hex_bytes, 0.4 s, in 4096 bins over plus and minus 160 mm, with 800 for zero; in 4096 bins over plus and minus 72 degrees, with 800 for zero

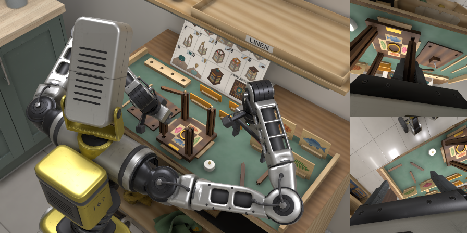R 214 974 806, 0 100 0, -57 0 82, 110. L -38 1117 1044, 33 87 38, -76 0 65, 22. Base. Camera 1235, 0 73 69, 100 0 0

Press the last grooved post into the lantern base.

8008008008008008000008667FF8BD800800800FFF800800800
